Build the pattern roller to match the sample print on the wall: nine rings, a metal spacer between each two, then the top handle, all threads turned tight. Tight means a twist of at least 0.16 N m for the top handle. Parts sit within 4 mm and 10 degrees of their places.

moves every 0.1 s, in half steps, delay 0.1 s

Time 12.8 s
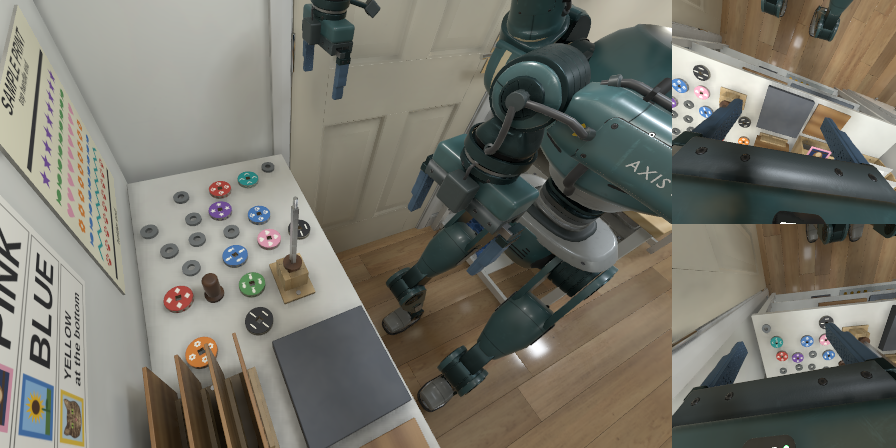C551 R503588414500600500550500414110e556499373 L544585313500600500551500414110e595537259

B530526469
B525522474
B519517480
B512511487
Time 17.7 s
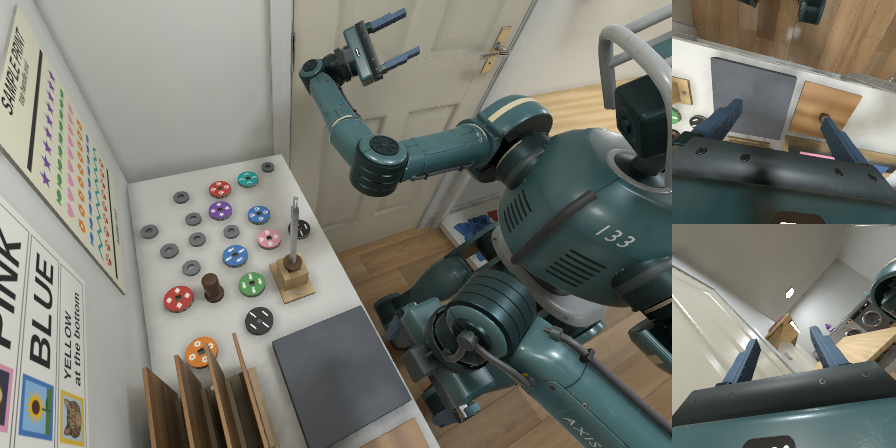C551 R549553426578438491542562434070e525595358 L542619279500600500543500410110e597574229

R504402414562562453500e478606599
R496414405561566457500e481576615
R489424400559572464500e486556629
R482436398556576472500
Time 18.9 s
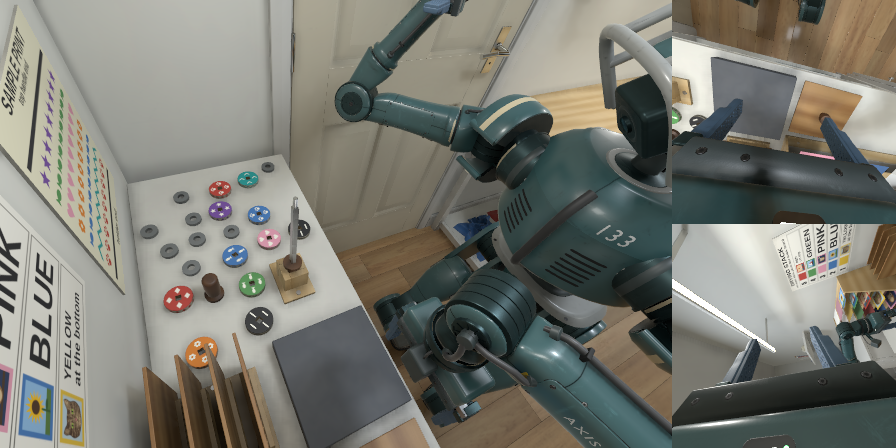C551 R531524371441492419497600493070e525590425 L542619279500600500543500410110e596574229

R439516458560564538500e511432512
R434524465568558541500
R429530474574552541500
R426536483580544539500
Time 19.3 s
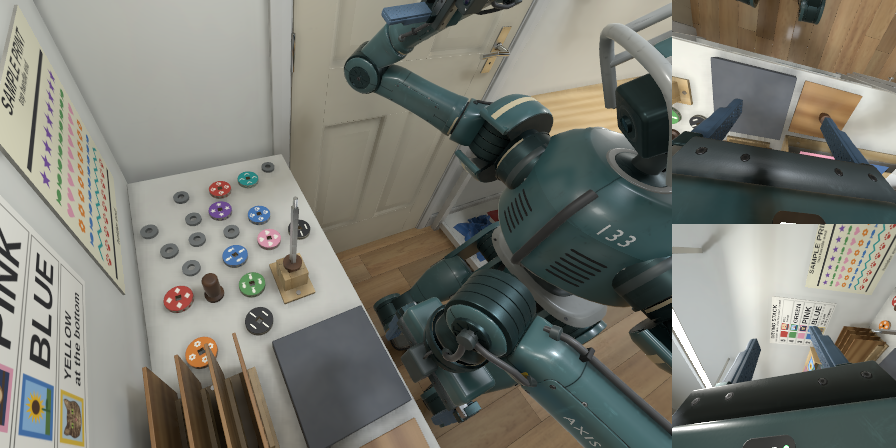C551 R515529362410502457478583550070e527579426 L542619279500600500543500410110e596574229

R426544488583538534500
R425554494589530528500e517496528
R422564499594522521500e522504540
R420574506595514514500e522516540
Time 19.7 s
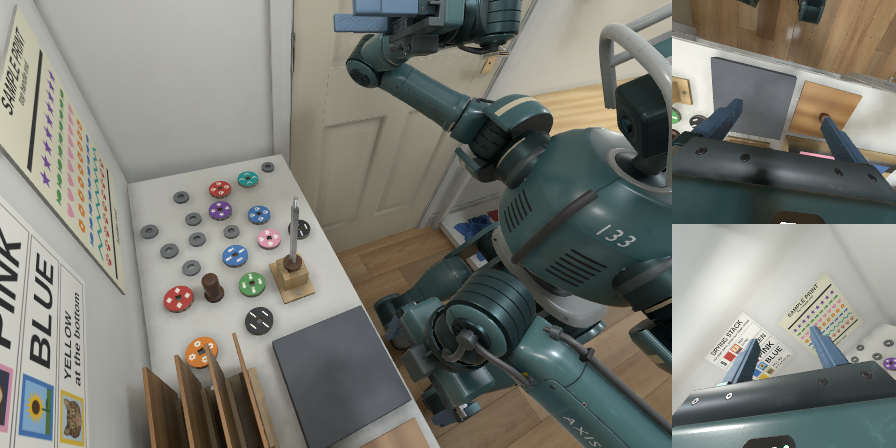C551 R501539360402501480482538591070e529579430 L541619279500600500543500410110e597574229

R422586508596506506500e520524538
R426600512597498498500
R431610518594492489500
R439622522592482480500
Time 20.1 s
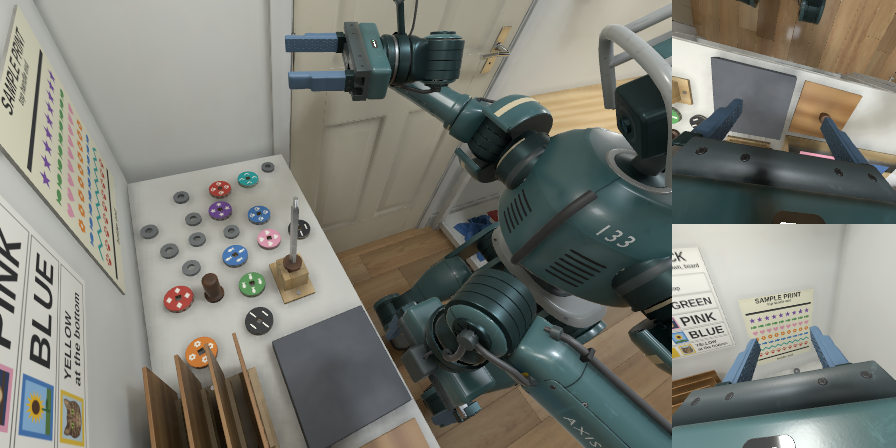C551 R484558362401510487484469594070e534584438 L541619279500600500543500410110e597574229

R449630521585474473500
R462638523577466467500
R475642522569460460500
R490642519558454457500
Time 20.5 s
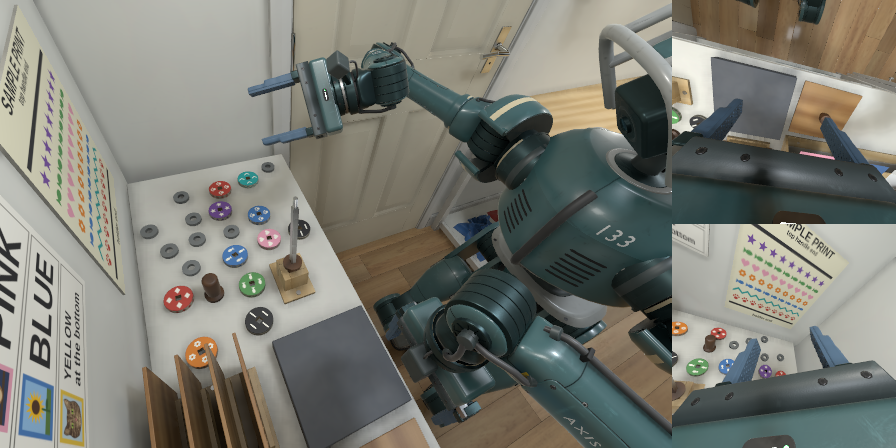C551 R474586367410540483458428555070e541589446 L541619279500600500543500410110e597574229

R508640515546448452500
R523634511532444448500
R537626505519442446500
R547612499503442446500
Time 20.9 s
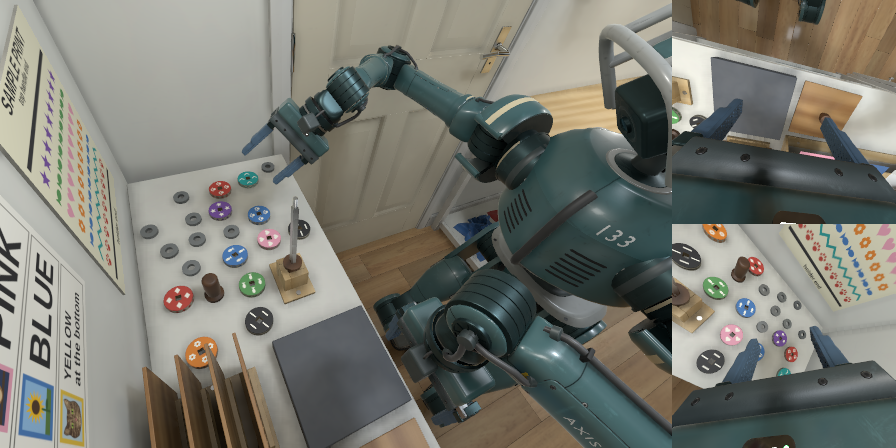C551 R476616370440574471421440510070e545592450 L541619279500600500543500410110e597574229

R555602496492442443500
R557588498478448442500
R557580498470454441500
R546562504469466450500
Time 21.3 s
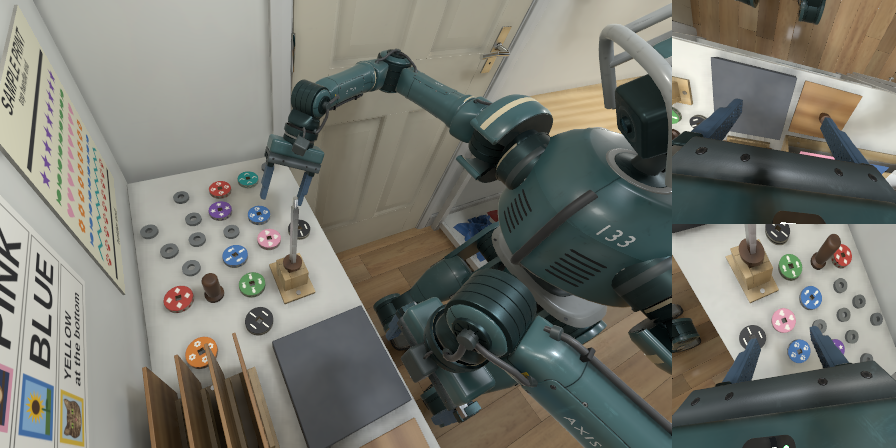C551 R487637370490585449405476479070e545595450 L541619279500600500543500410110e597574229

R535548512471478459500
R522536516478486469500
R515526514486492478500e495508494
R508514509492496488500e497502497
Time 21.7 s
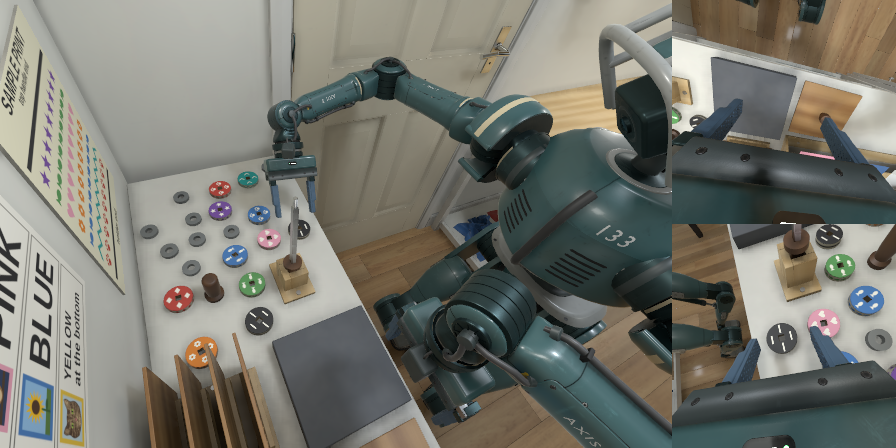C551 R494648373523572434406499466070e544598449 L541619280500600500543500410110e597574229

Re500500500
hold
hold
R503510492
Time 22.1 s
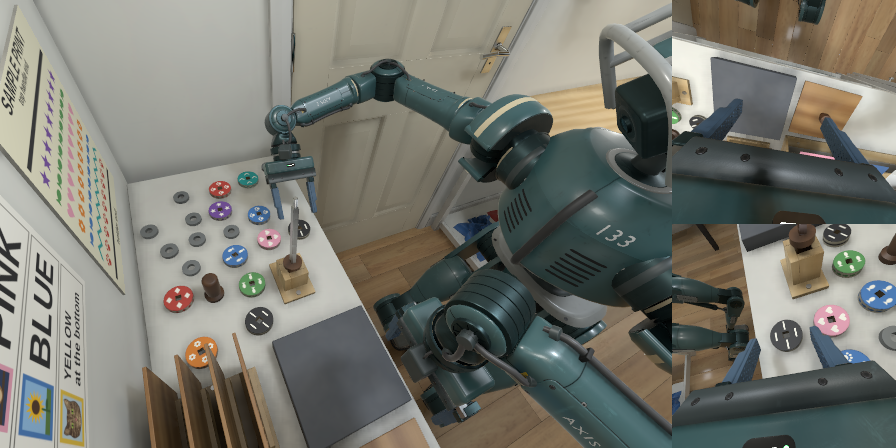C551 R494648374524571433406500465070e544598449 L541619279500600500543500410110e597574229

R505520482
R507530475
R506530476
R505526485
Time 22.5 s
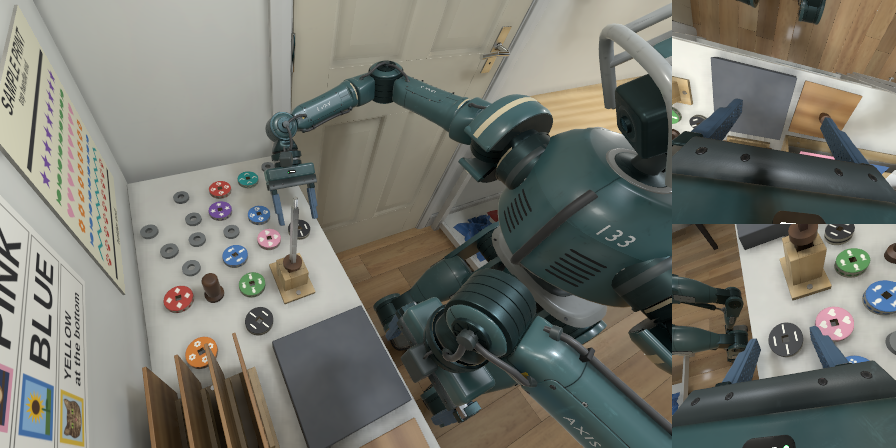C551 R495653370524571434406500465070e542600447 L541619279500600500543500410110e597574229

R503516492500500500474
R502508496
hold
hold
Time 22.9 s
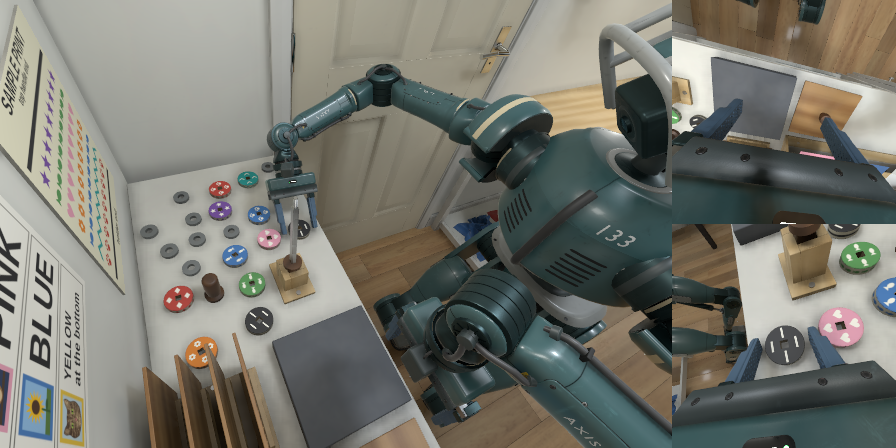C551 R496656368524571434406500465053e542601447 L541619279500600500543500410110e597574229

hold
hold
R499496501
R499480501
R499456499
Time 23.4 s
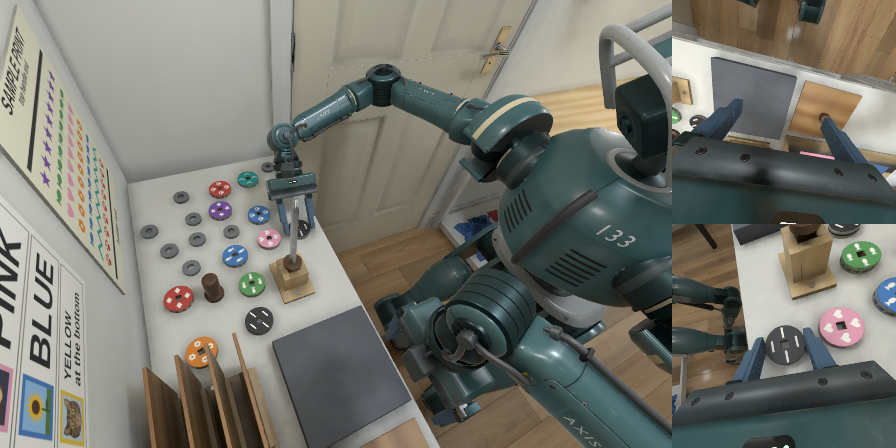C551 R496654368524571434406500465052e542601447 L541619279500600500543500410110e597574229

R494422490500498500500
R488392481
R483376475501498499500e478474482
R482372471500498500500e471470473
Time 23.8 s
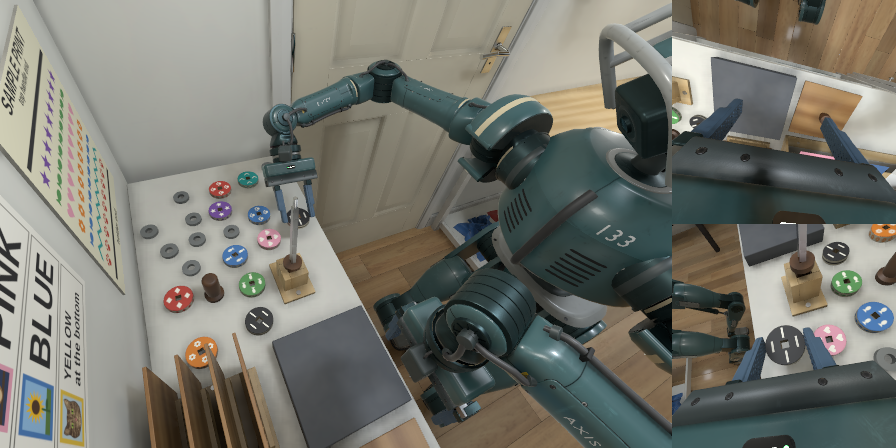C551 R494637366525571434406500465052e540597445 L541619279500600500543500410110e597574229

R479372468500496500500e465472464
R481376466e460472458
R480372465500496500500e462462448
R481378466
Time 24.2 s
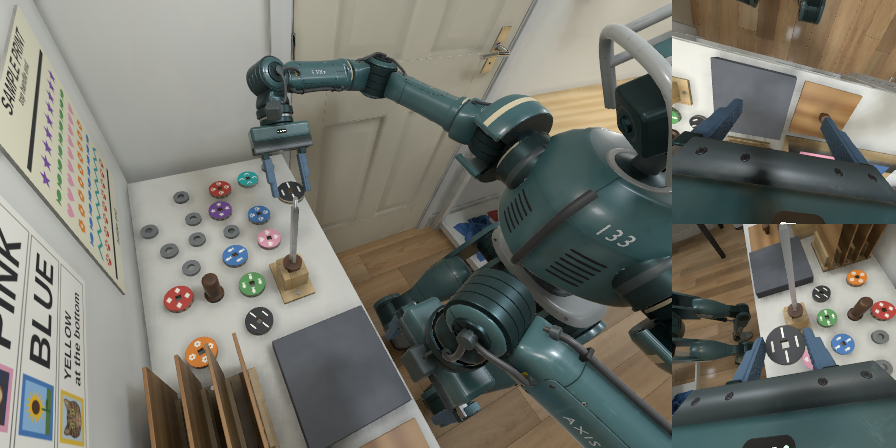C551 R489607358527571435407500462052e532589436 L541619279500600500543500410110e597574229

R487390467500496500500
R492412467500496500500
R502446466
R509476465
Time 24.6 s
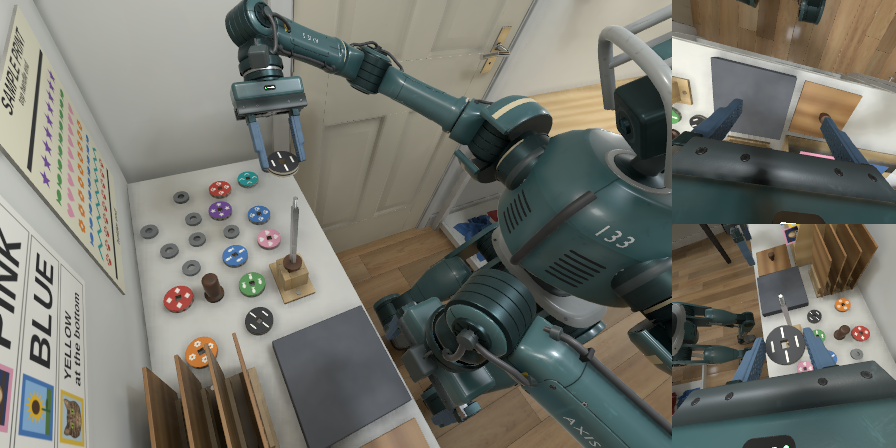C551 R487588352528571435408500460052e526582425 L541619279500600500543500410110e597574229

R508496479
R503500492
hold
hold
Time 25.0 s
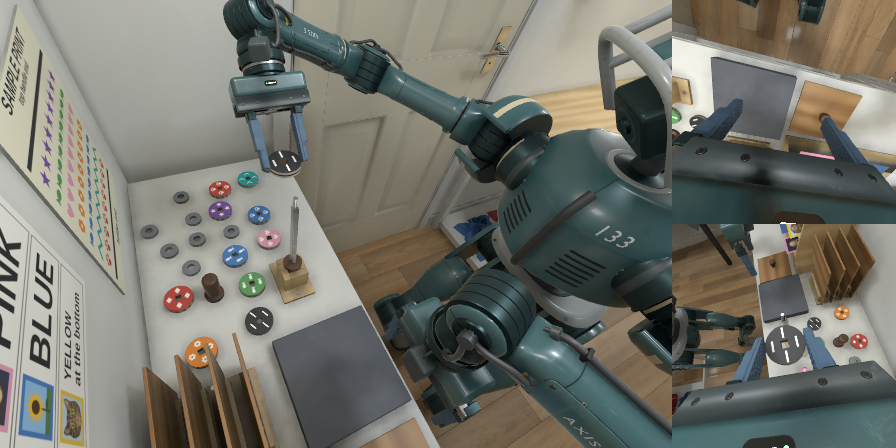C551 R489587348528571435408500460052e526582424 L541619280500600500543500410110e597574229

R508502479500498500500
R518502457
R523504445
R522506446
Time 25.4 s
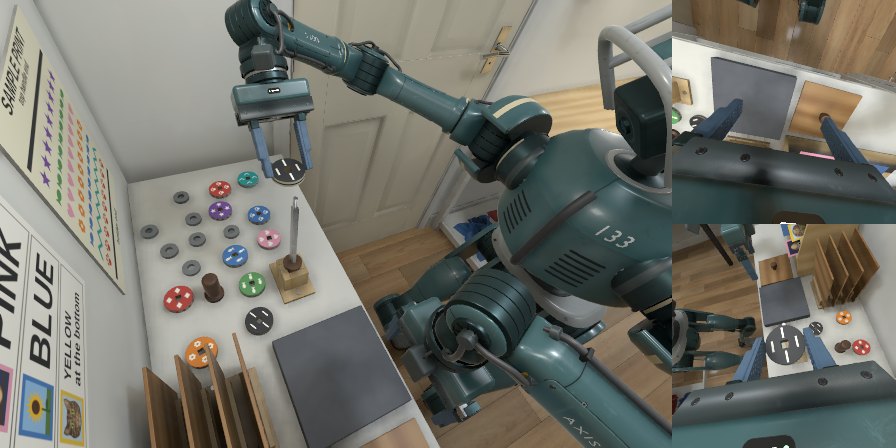C551 R492588339529571436409500460052e525582422 L542619279500600500543500410110e597574229

R515508460
R508512479
R503520492
R500532500
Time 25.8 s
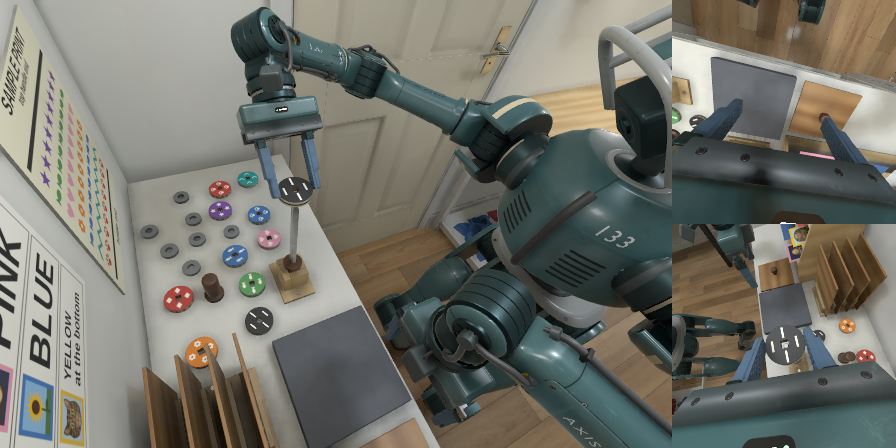C551 R494590335529571435409500460052e524583420 L541619279500600500543500410110e597574229

R499554501
R500578500e507526520
R500596500
R500606500
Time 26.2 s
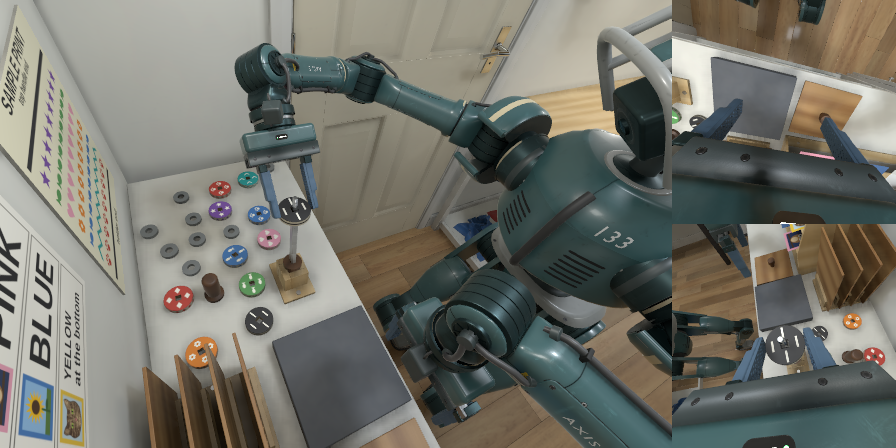C551 R494605335529571435409500460052e525589424 L542619279500600500543500410110e597575229

R499610501
R500610500
R500600500
R500586500
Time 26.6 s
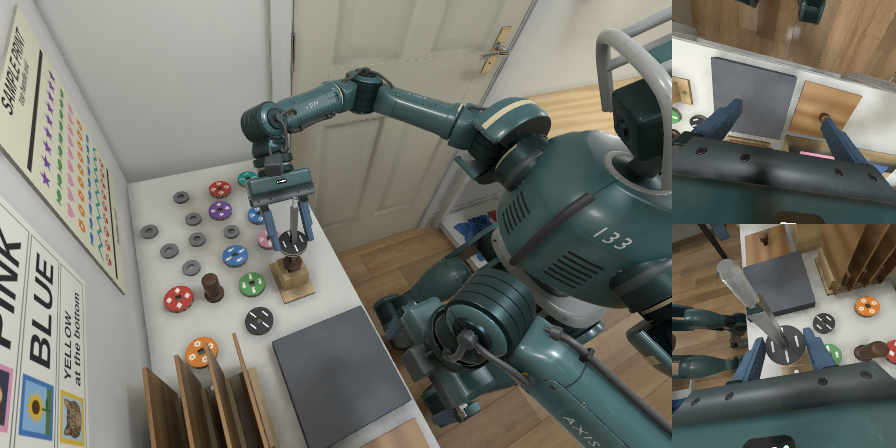C551 R494631335529571436409500459052e526598426 L541619279500600500543500410110e597575229

R500560500
R500536500
R500514500
R500504500
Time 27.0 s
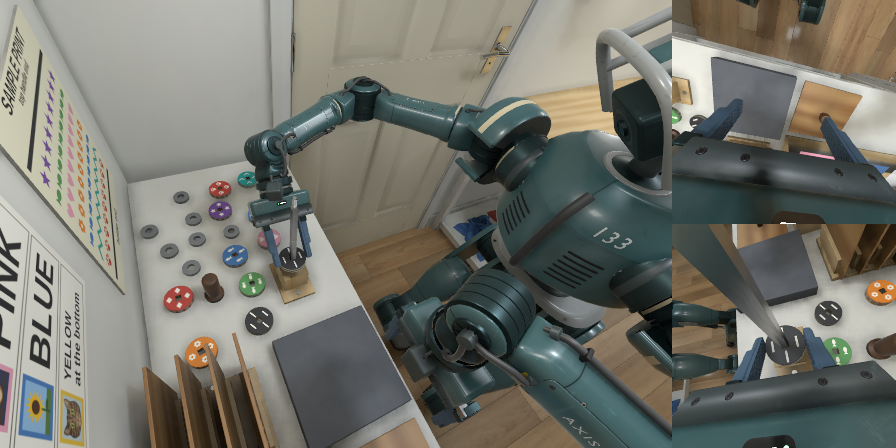C551 R494637335529571436409500459052e527601427 L541619279500600500543500410110e597575229

hold
hold
R500500500500500500510
R500500500500500500506
hold
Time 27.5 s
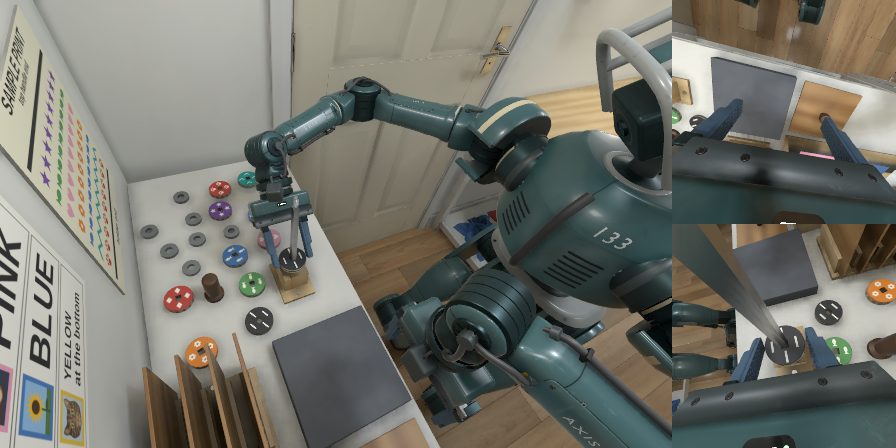C551 R494637335529571436409500459059e527601427 L541619279500600500543500410110e597575229

hold
R495498510500500500507
R488496526
R473494551499504499488
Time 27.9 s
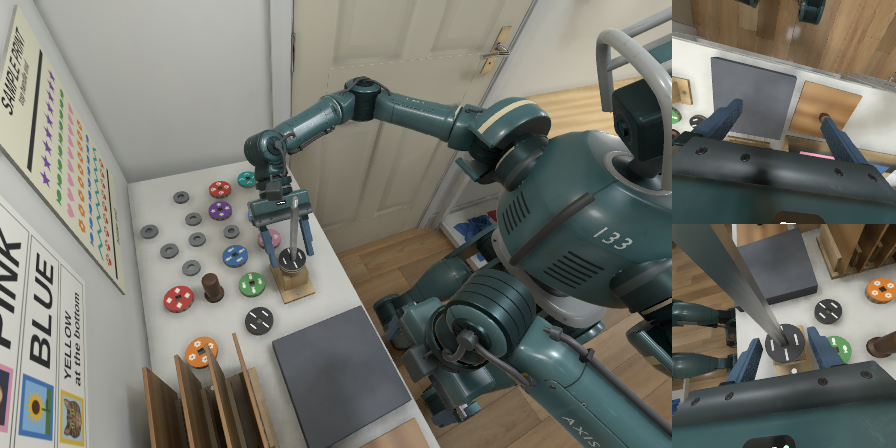C551 R493637337529571436409500459065e527601428 L541619279500600500543500410110e597575229

R451492578500508500500
R432494592500514500500
R416500595500520500500
R406512590500526500500
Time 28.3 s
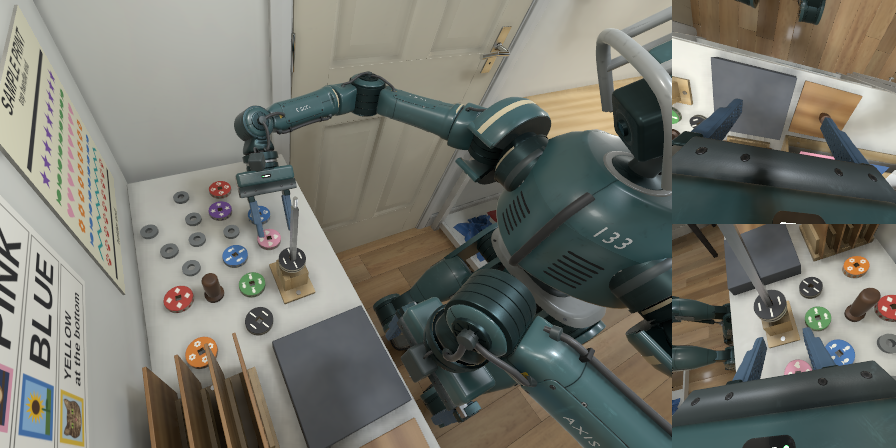C551 R477636358521571432404500471051e530600432 L542619279500600500543500410110e597575229

R399520581500532500500
R404528563500534500500
R415538543500534500500
R439544519501528501500
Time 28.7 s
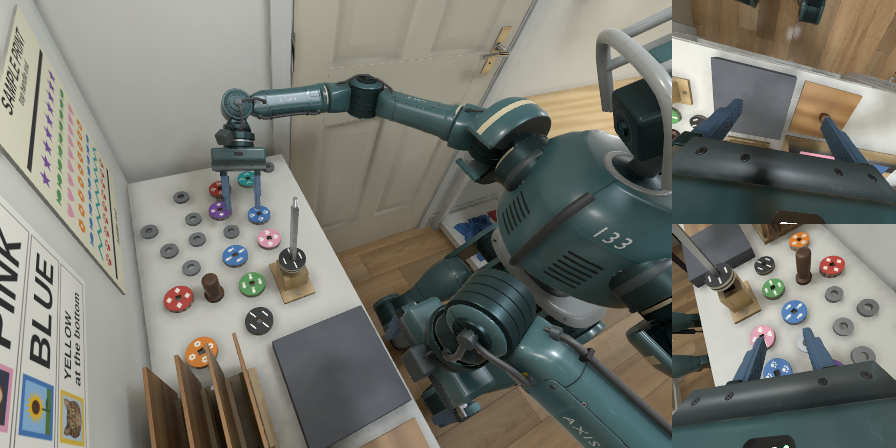C551 R458643370504570429400501494051e528602429 L541619279500600500543500410110e597575229

R468542497501518501500
R490530485
hold
hold
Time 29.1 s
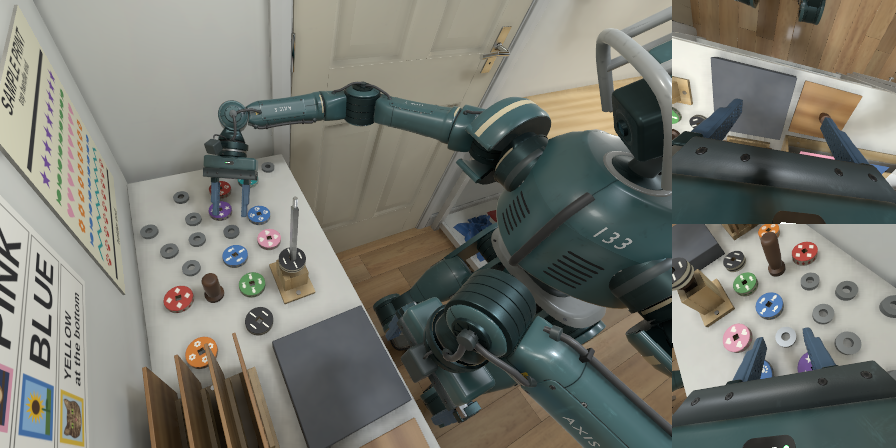C551 R456648369500571429400500499051e527604427 L541619279500600500543500410110e597575229

hold
R501512492
R500524482
R500532476
R501532477e495506488
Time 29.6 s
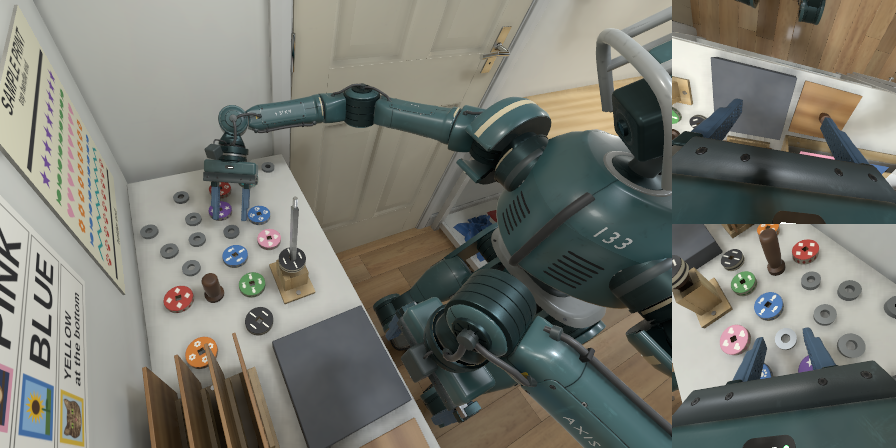C551 R456651366501571429400500499051e527606425 L541619279500600500543500410110e597575229

R502526485
R501518492500500500474
R500510497
hold
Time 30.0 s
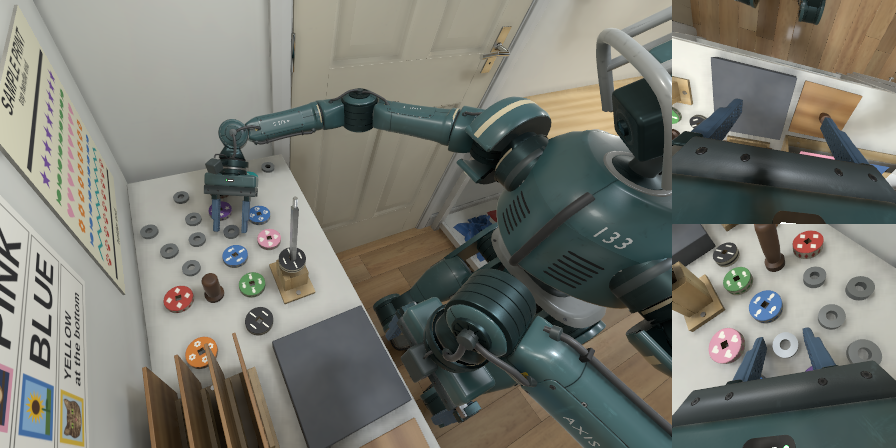C551 R456656363501571429400500499042e526607424 L541619279500600500543500410110e597574229

hold
hold
hold
R500496500
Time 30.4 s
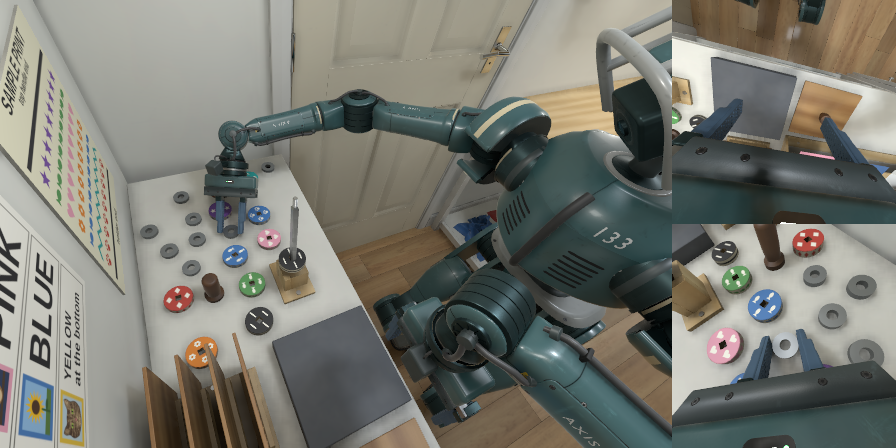C551 R456656363501571429400500499034e526607424 L541619279500600500543500410110e597575229

R500482500
R504462499
R520432496
R537406491
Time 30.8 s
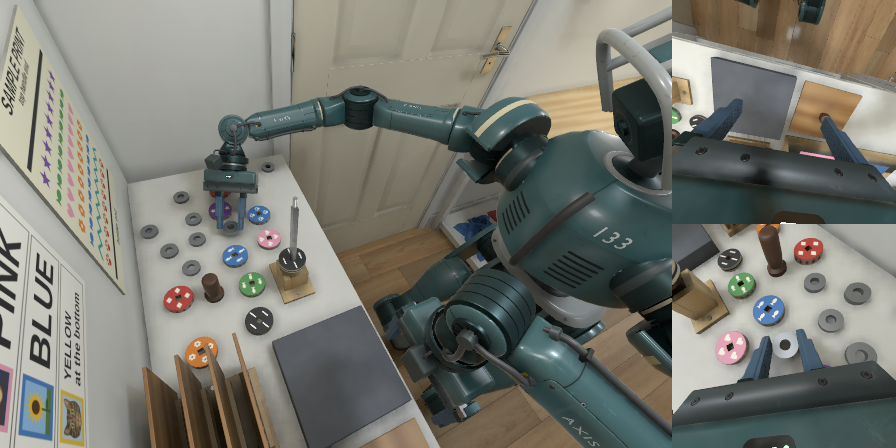C551 R458648363501571429400500499034e527604427 L541619279500600500543500410110e597575229

R550392488
R556392485
R561392484
R562392483501500499500
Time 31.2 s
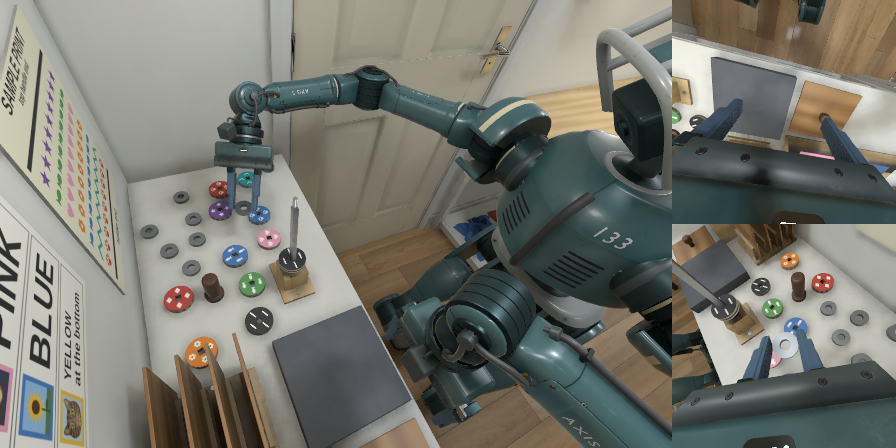C551 R471622359500571429400500500034e533596437 L541619279500600500543500410110e597575229

R562394483
R564394481
R564396478e507470507
R564398476e505464503
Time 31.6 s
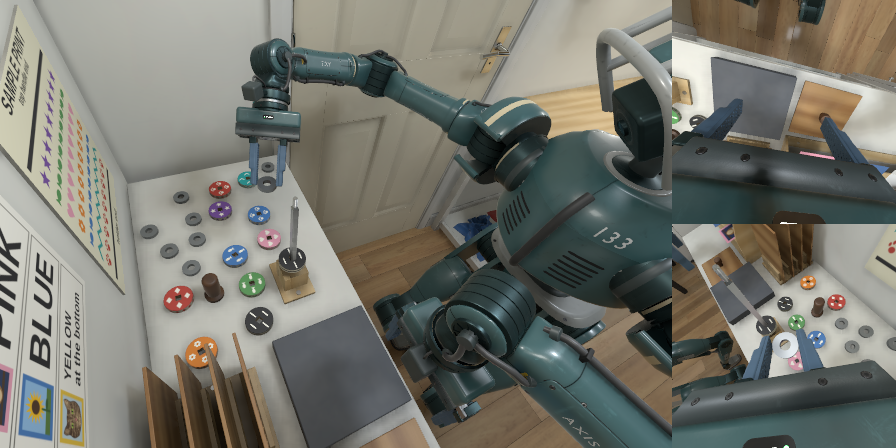C551 R484600355500571429400500500034e535590440 L541619280500600500543500410110e597574229

R559412470e498470494
R549432462e490480485
R530460458e484486479
R511486461e484488476
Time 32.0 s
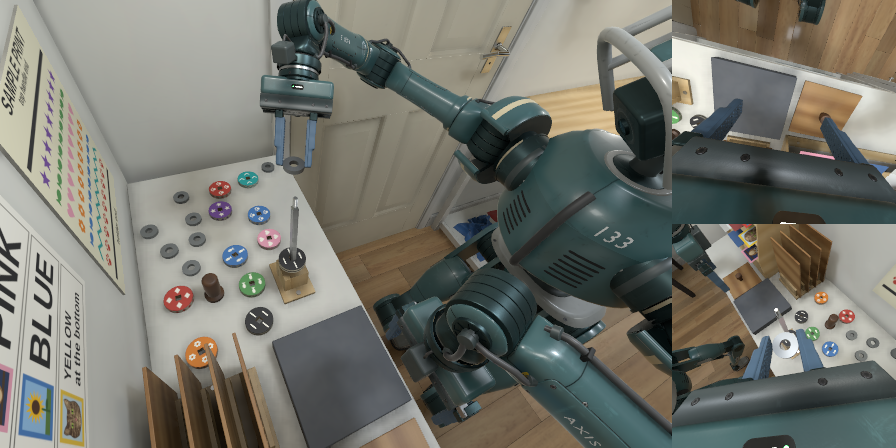C551 R493588348500571429400500500034e534585438 L542619279500600500543500410110e596574229

R503496476
R501498492
hold
hold
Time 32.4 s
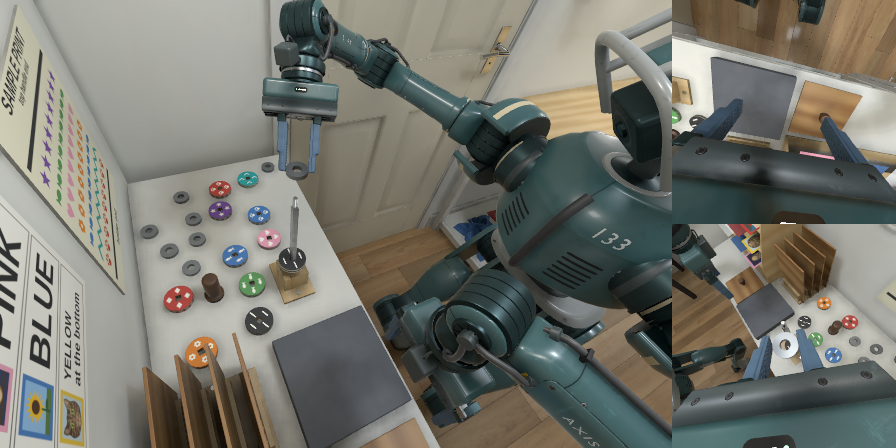C551 R493587345500570429400500500034e533584436 L542619279500600500543500410110e597575229

hold
hold
R500502484
R499502466
R500504455
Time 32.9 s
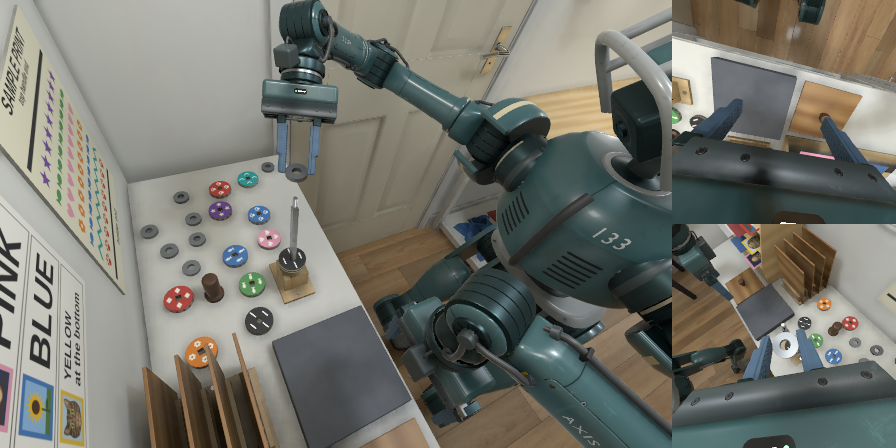C551 R493588340500571429400500500034e531584434 L541619279500600500543500410110e597575229

R502506453
R501510467
R501512483
R500520494
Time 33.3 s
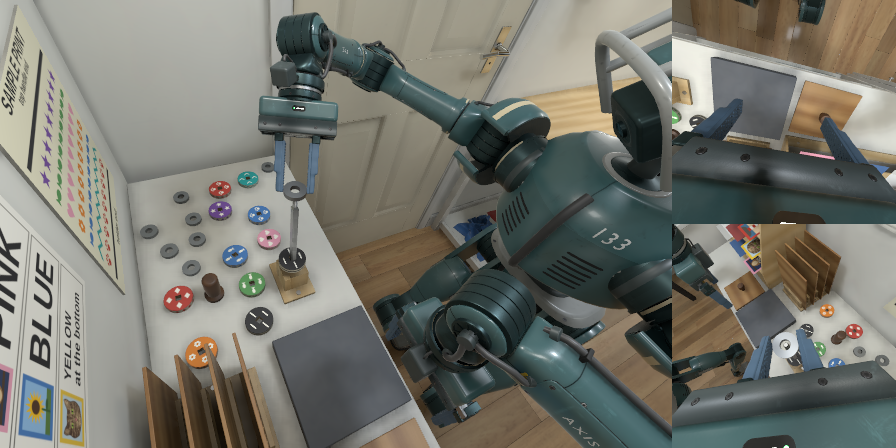C551 R493590334500570429400500500034e529584430 L541619279500600500543500410110e597575229

R500530500
R500552500
R500570500
R500590500
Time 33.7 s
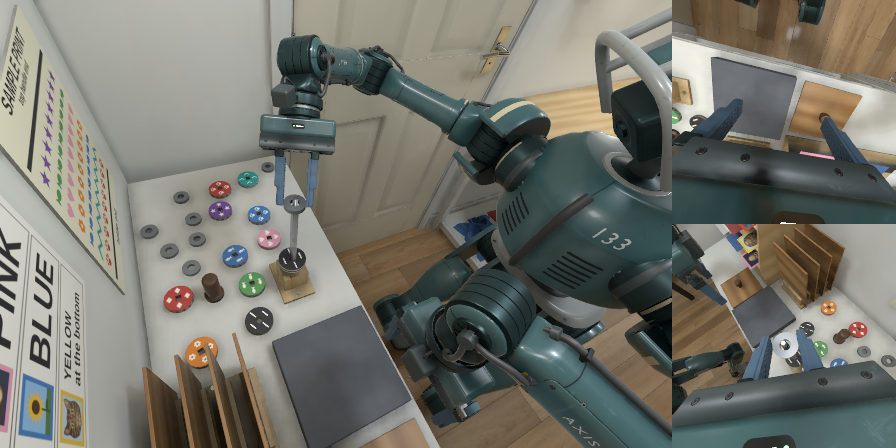C551 R493600334500571429400500500034e530588432 L542619279500600500543500410110e597575229

R500598500
R500606500
R500602500e509524513
R499596501
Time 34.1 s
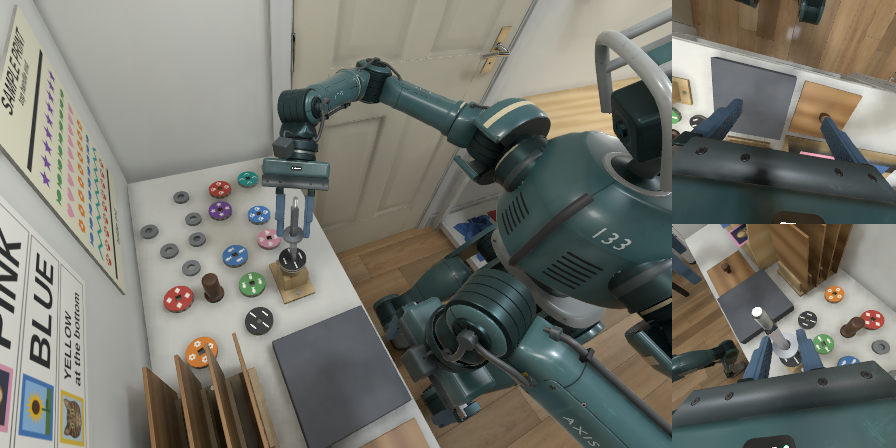C551 R493621334501571429400500499034e532595436 L541619279500600500543500410110e597575229

R501580501
R501558501
R500534500
hold
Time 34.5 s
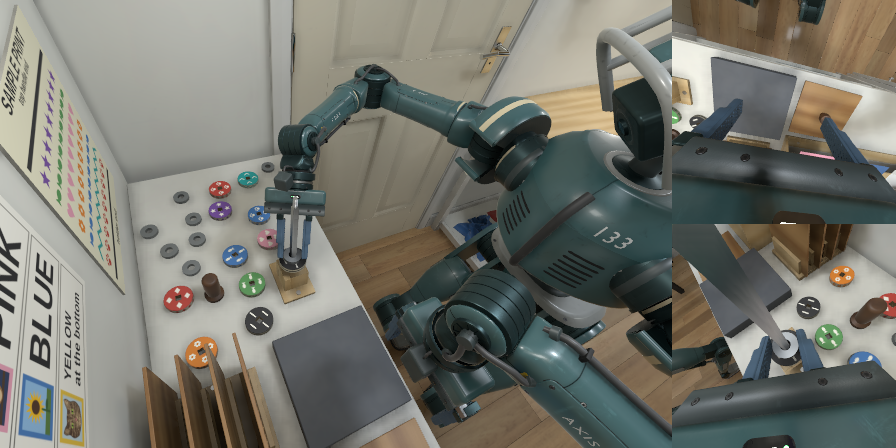C551 R493635334500570429400500499034e533598437 L542619279500600500543500410110e597574229

R500502500
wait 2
R500502500501500499510
R500502500501500499507
hold
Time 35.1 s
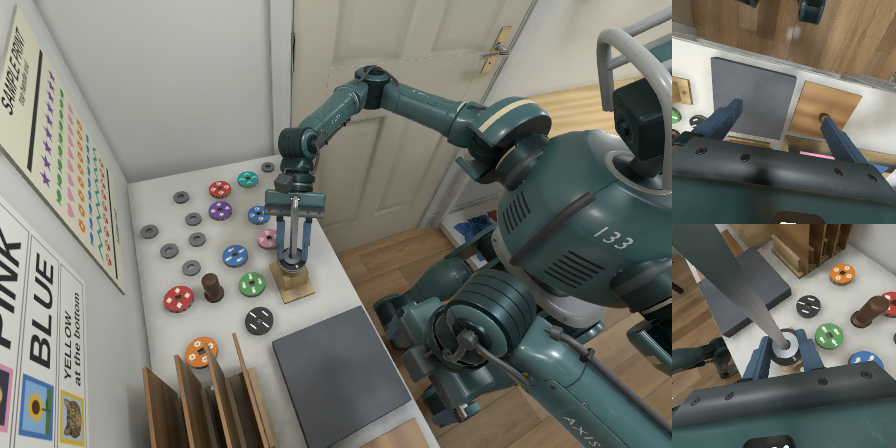C551 R493635334501571429400500499041e533598436 L541619279500600500543500410110e597574229

R500500500
R498498510500500500506
R500496527
R491492556500506500525
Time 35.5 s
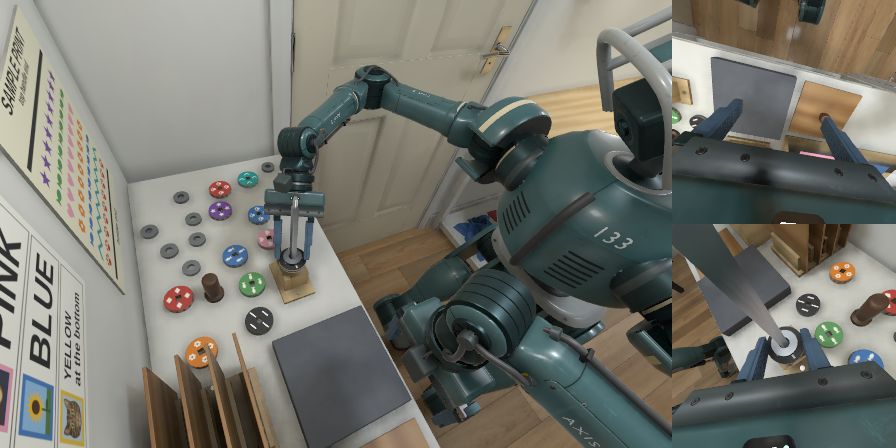C551 R493635337501571429400501499047e534598438 L541619279500600500543500410110e597574229

R475490586500512500500
R455490603500518500500
R435494608500526500500
R421498601500530500500
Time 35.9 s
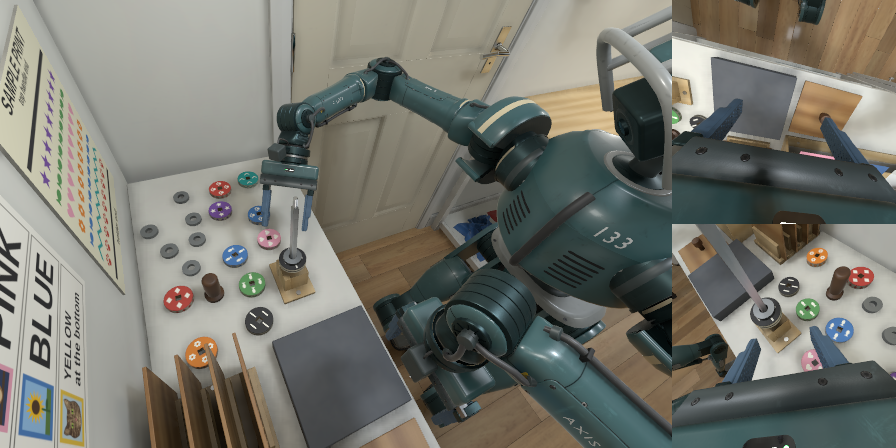C551 R482633360489571430401500516069e543597448 L542619279500600500543500410110e597574229

R413500601500528500500
R413506598500526500500
R413512598501526501500
R413520598501528501500
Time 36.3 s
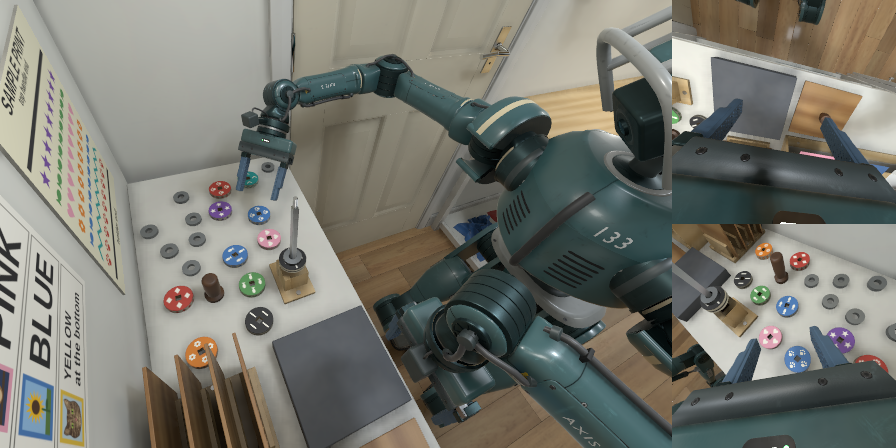C551 R464634381475571434406500535069e545597450 L541619279500600500543500410110e597574229

R417532597500534500500
R422542590500538500500e497502497
R430548578501542501500
R444546555501534501500
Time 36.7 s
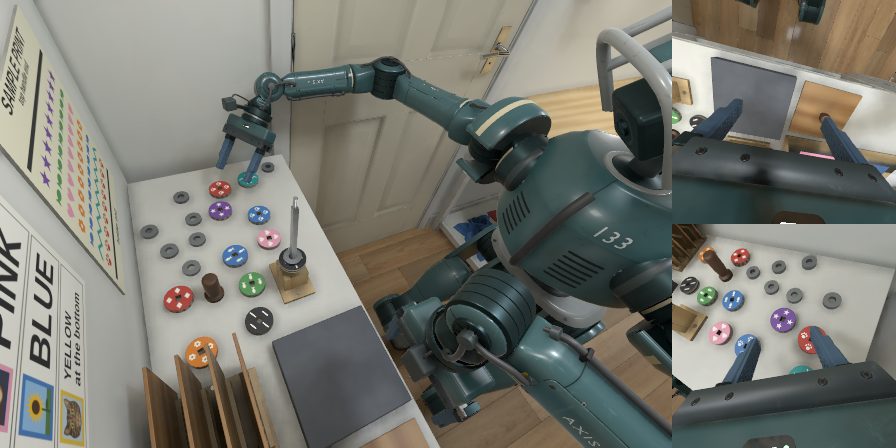C551 R448643400458571443419500559069e544598449 L541619279500600500543500410110e597575229

R466542522501520499500
R482530500500510500500
hold
hold
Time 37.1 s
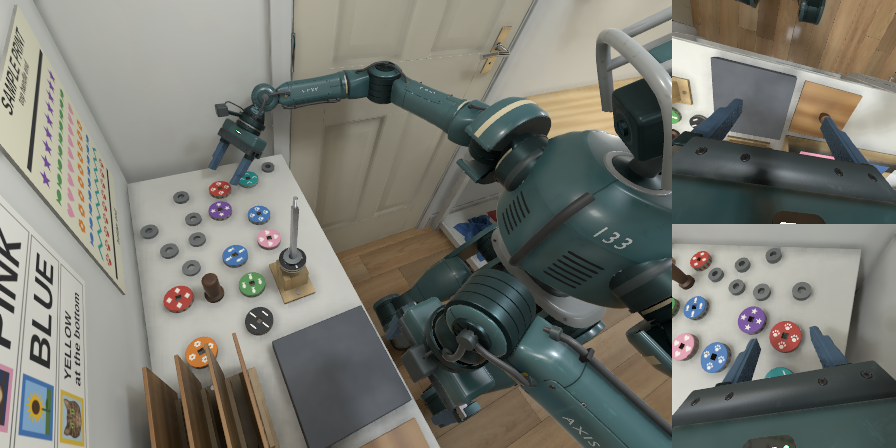C551 R445648401455571445423500564069e542599447 L541619279500600500543500410110e597574229

R500498500
hold
R496506496
R492516488
R488526484
